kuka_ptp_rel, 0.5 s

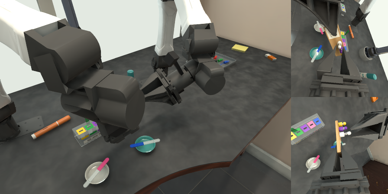R joints 32 21 86 66 54 44, 300 -5 142, -22 55 -81, 23 83 50, 8. L joints 17 3 123 51 30 110, 286 55 147, -24 -83 -50, -96 11 27, 20. Camera 623 -146 447, -66 43 -61, 54 84 0

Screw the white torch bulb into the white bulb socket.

R: GRIP(0.0)
L: PTP_REL {A1 1.77, A2 -0.66, A3 1.80, A4 -4.87, A5 0.11, A6 3.77}
L: GRIP(6.9)
